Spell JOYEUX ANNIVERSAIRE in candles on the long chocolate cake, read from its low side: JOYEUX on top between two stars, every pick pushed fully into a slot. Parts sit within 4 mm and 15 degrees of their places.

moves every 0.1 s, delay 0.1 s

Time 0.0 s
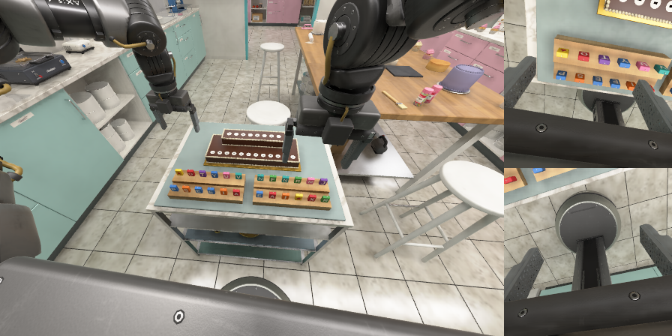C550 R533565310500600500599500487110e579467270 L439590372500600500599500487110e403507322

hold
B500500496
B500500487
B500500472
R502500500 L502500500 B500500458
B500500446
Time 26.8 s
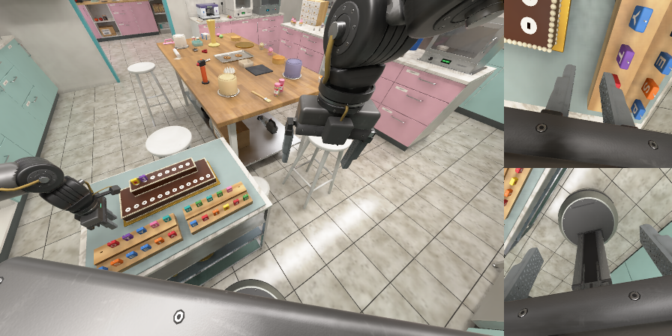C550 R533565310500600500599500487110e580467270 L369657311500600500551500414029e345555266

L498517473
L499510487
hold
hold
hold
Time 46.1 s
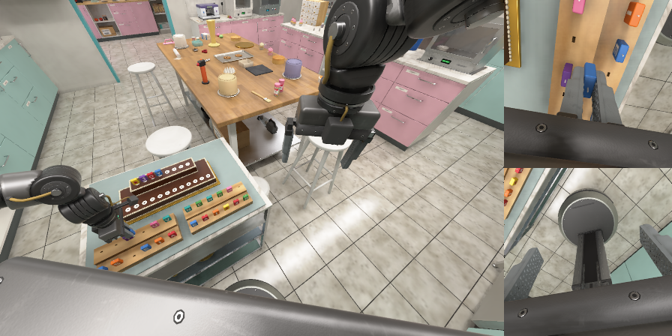C550 R533565310500600500599500487110e579467270 L389656307500600500550500414011e347556275

L506489558
L506489557
L506489557
L506489557e523495538
L506488559e526494539
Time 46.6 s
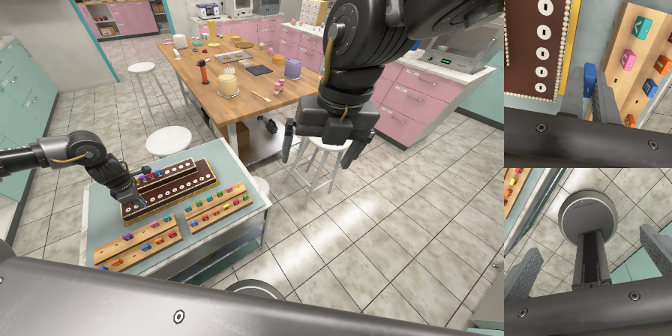C550 R533565310500600500599500487110e579467270 L391651331500600499550499414011e355556294

L505488559e529493539
L505488558
L506489557
L506490558
L505492554
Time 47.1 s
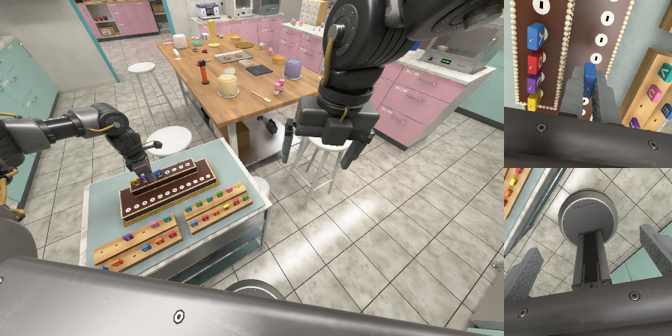C550 R533565310500600500599500487110e579467270 L394645362500600499550499414011e369554312

L505497546
L503501532
L501502516
hold
hold
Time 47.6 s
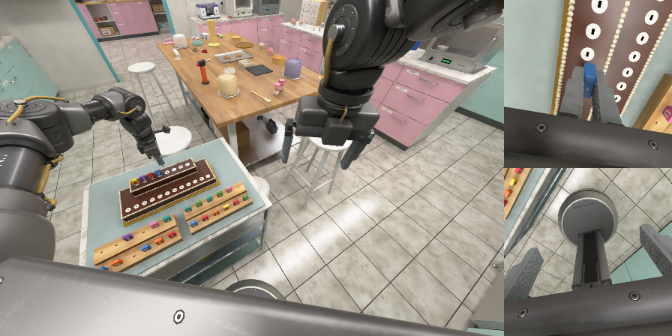C550 R533566310500600500599500487110e579467270 L396644380500600499550499414011e385554325

L500499499
hold
hold
L501511500
L501521499
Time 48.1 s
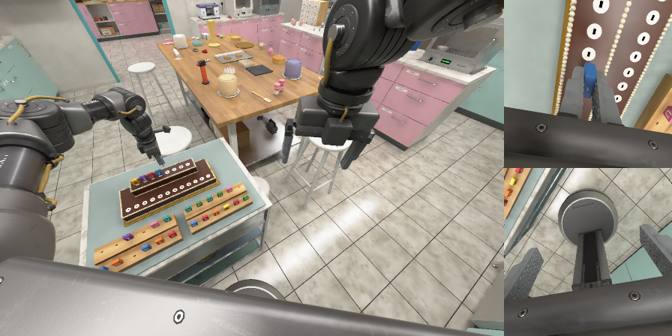C550 R533565310500600500599500487110e579467270 L396644381500600500550500414011e385554325

L501525498
L500520500
L500517500
L500515500501500500500
L500516499
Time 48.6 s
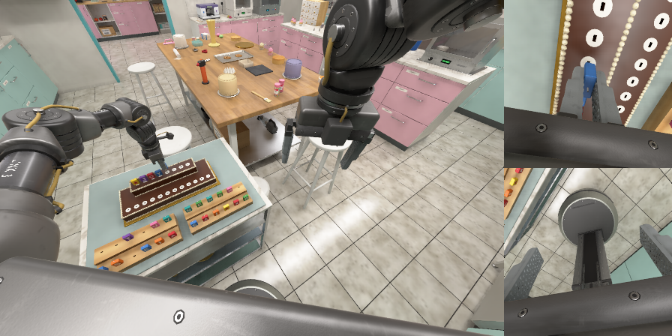C550 R533565310500600500599500487110e580467270 L396653381500600500550500414011e387560325

L500516500
L500512500
hold
hold
L500501500
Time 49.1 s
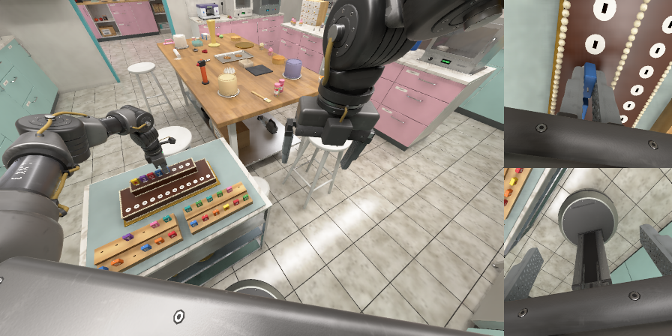C550 R533565310500600500599500487110e579467270 L396659381500600500550500414011e388564326

hold
L500501500500500500518
hold
hold
hold
L500497500
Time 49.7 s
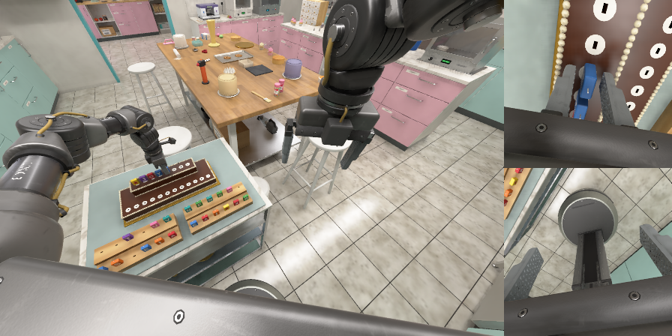C550 R533565310500600500599500487110e579467270 L396659380500600500550500414029e388564326

L500486500e497487501
L500475498e491481496
L502470487
L502475473
L502488459
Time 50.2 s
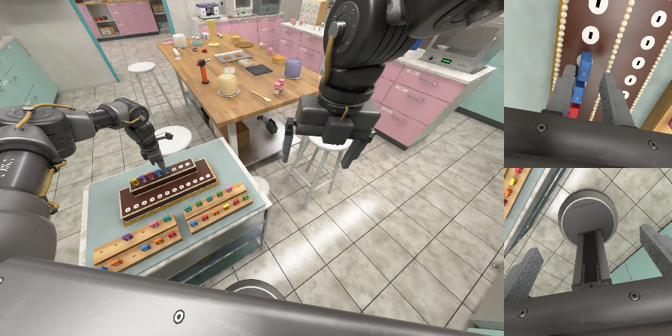C550 R533565310500600500599500487110e579466269 L397650378500600501550501414029e384558324

L502499450
L503508446
L504511447
L504514446e475503473
L504514446
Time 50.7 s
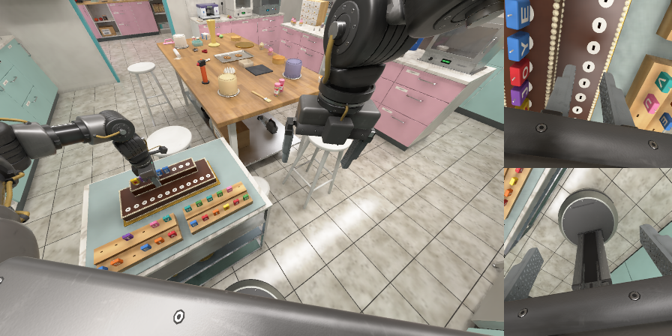C550 R533565310500600500599500487110e580467270 L398651355499600501550501414029e368557310

L504513446
L504513446
L503514446
L503515449
L503516458
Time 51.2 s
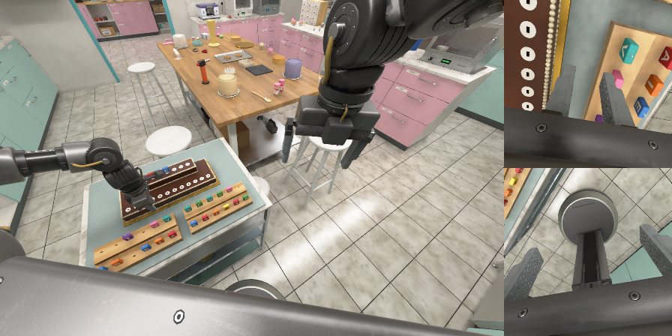C550 R533565310500600500599500487110e580467270 L400658329500600501550501414029e358559298

L503516468
L502512483
L500506493
L500501499
hold
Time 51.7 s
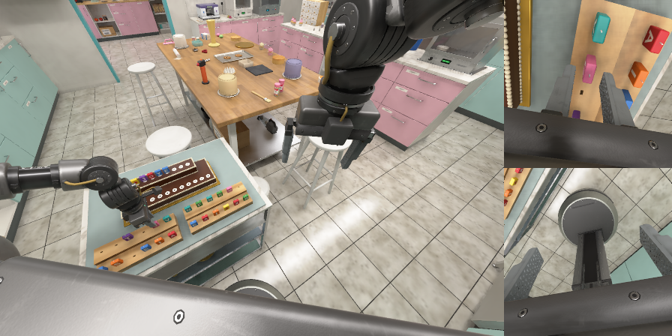C550 R533565310500600500599500487110e579467270 L401664318500600501550501414029e355562292

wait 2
L500509499
L500517499499500500500
L500521498
L500517500
L500510500
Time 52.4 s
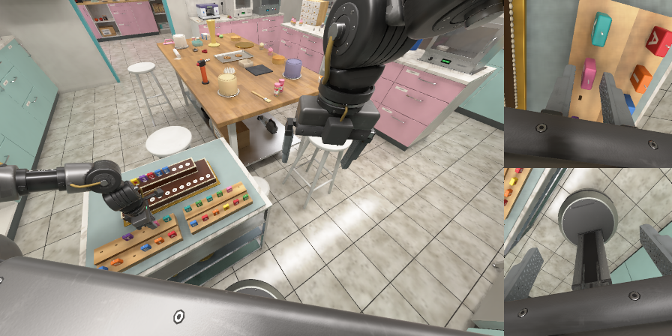C550 R533565310500600500599500487110e579467270 L401668318500600499550500414029e356565293

hold
hold
hold
L500500500
L500500500500500500471
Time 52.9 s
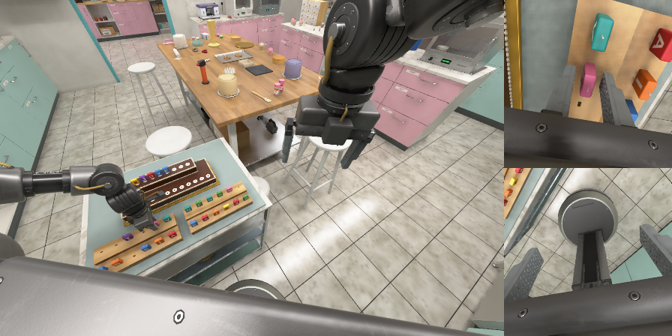C550 R533565310500600500599500487110e579467270 L400671318500600499550500414029e357566294

hold
hold
hold
hold
hold
L500495500
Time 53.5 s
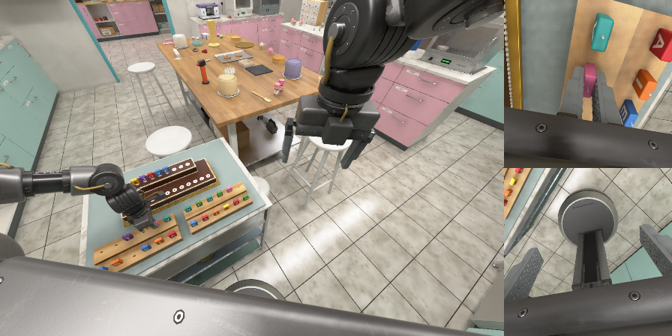C550 R533565310500600500599500487110e579467270 L400671318500600499550500414011e357566294

L500486500
L500476500e495486496
L501469500e494484495
L501467507e497484499
L501469521500500500500e503486507
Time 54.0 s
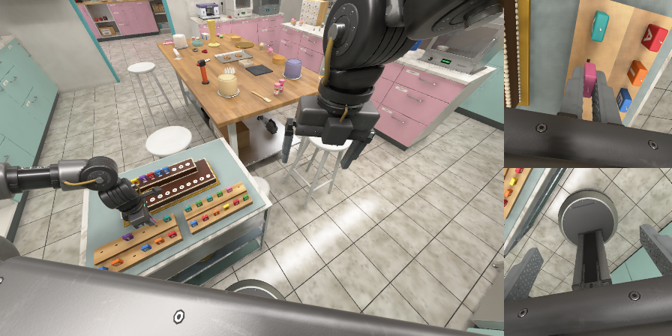C550 R533565310500600500599500487110e579467270 L401662318500600500550500414011e355562292

L502474536
L503480548
L503485554
L503487557
L503487558
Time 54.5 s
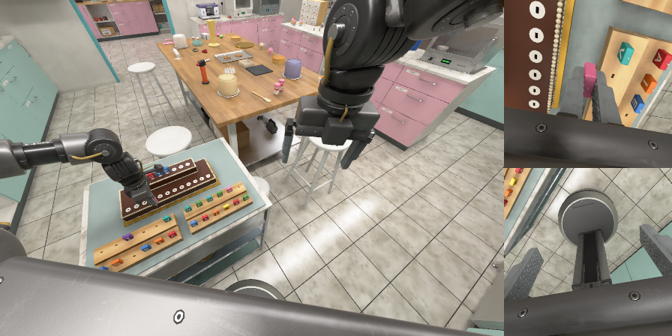C550 R533565310500600500599500487110e579467270 L401651337500600499550499414011e359557299

L502488556
L503488557e529491531
L503488556e532491532
L503488557e537488534
L503489556e542489533
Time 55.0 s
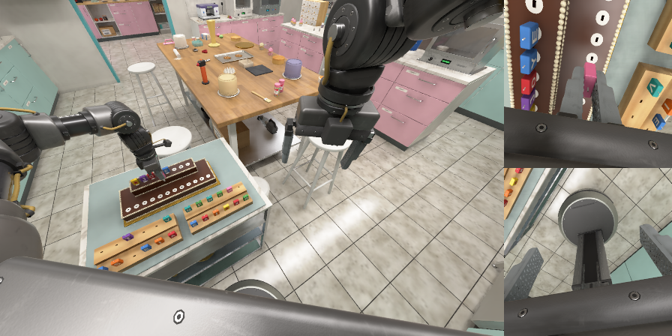C550 R533565310500600500599500487110e579467270 L403646362501600499550499414011e372554315

L503491553
L502497544
L501501529
L500502515
L500501504501500500500
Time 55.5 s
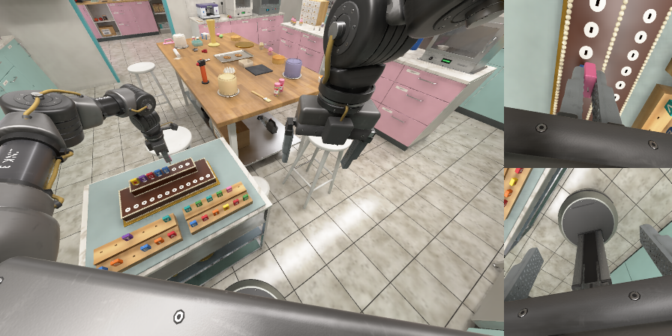C550 R533565310500600500599500487110e579466269 L403643384500600499550499414011e391552328

hold
hold
hold
hold
L500511499
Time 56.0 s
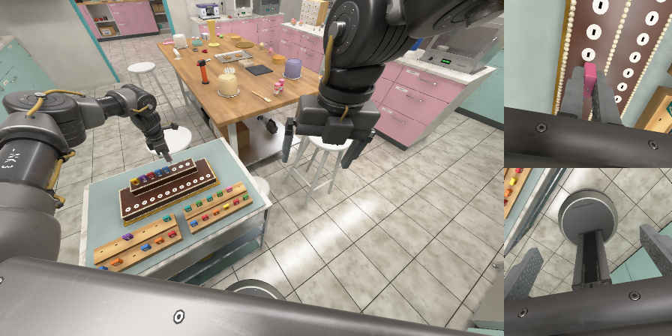C550 R533565310500600500599500487110e580467270 L404643385500600500550500414011e392552329

L499521498
L499525498
L500521500500500501500
L501517500
L501515500
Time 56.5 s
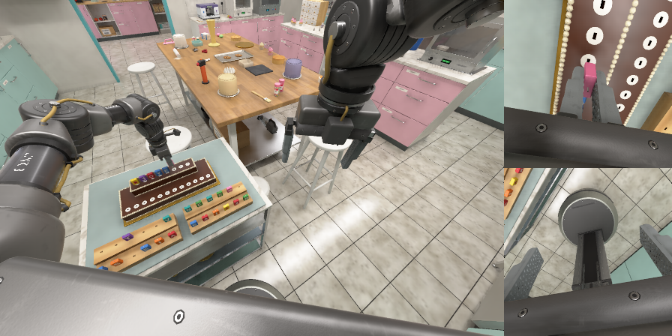C550 R533565310500600500599500487110e580467270 L404652385500600500550500414011e393557329

L500516500
L500517500
L500512500
hold
L500501500
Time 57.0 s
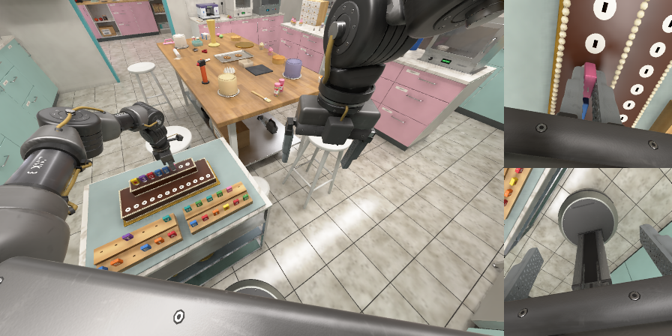C550 R533565310500600500599500487110e579467270 L404658385500600500550500414011e396562330

hold
hold
hold
L500501500500500500518
hold
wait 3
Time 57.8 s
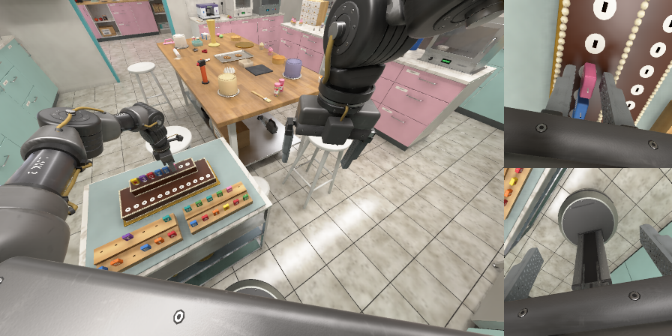C550 R533565310500600500599500487110e579467270 L404659385500600500550500414029e396562330

L500491500
L500479500
L510473495
L526477487e490482497
L542487479e493488497
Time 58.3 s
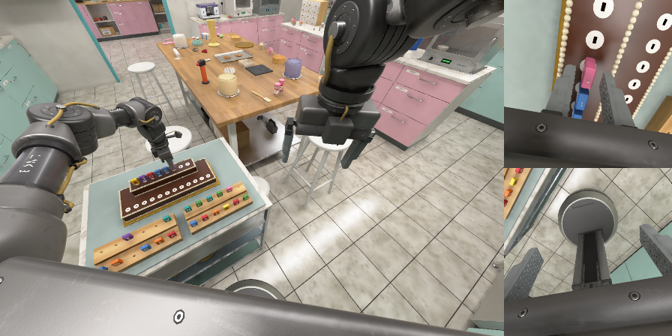C550 R533565310500600500599500487110e579467269 L404654385500600500550500414029e394559329

L552498474e500496501
L556506472
L558509471
L558509472
L557509472
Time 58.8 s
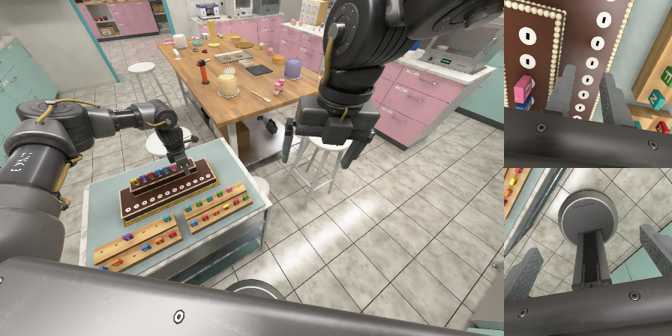C550 R533565310500600500599500487110e579467270 L427652373499600500551501414029e394557330

L557509472
L558510471e528509510
L558510471
L557509472500500499500
L557510472
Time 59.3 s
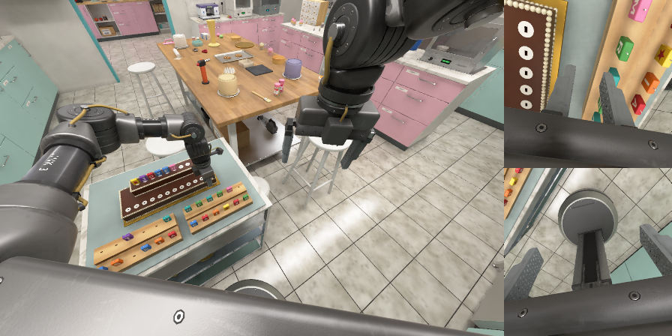C550 R533565310500600500599500487110e579467270 L455656360499600500550501414029e406562334

L557511472e544511509
L550512475e544504508
L541513479e540502506
L527510486
L513506493
